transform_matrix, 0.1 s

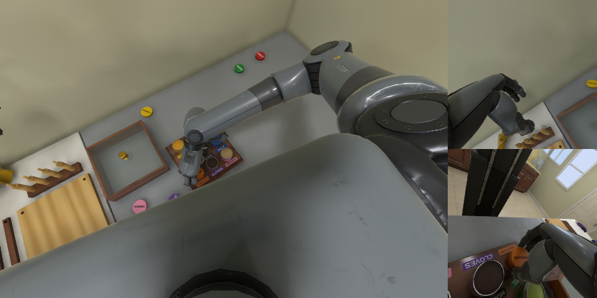R 298 3 64, -1 2 -100, -74 67 2, 42, tips 16 16 123, 26 74 124, 6 75 124, -14 43 56. L 513 382 370, 1 -1 -100, -98 -19 -1, 53, tips 17 -12 124, 27 -81 125, 6 -81 125, -13 -41 66. Base. Head -23 69. Camera 101 -22 749, 33 -14 -93, -39 -92 0
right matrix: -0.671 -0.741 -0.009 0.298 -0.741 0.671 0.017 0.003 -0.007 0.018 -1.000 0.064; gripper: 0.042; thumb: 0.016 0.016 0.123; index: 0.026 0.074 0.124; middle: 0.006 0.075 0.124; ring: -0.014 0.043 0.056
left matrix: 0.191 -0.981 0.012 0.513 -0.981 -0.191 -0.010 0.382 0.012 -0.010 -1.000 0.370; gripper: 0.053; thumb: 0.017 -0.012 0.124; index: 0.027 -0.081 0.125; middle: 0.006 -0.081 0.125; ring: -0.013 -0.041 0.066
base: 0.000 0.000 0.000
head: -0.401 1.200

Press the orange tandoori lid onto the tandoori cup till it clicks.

right matrix: -0.672 -0.741 -0.009 0.299 -0.741 0.672 0.016 0.003 -0.006 0.018 -1.000 0.055; gripper: 0.028; thumb: 0.020 0.053 0.113; index: 0.025 0.056 0.120; middle: 0.006 0.057 0.119
left matrix: 0.191 -0.981 0.011 0.513 -0.981 -0.191 -0.010 0.383 0.012 -0.009 -1.000 0.369; thumb: 0.016 -0.012 0.124
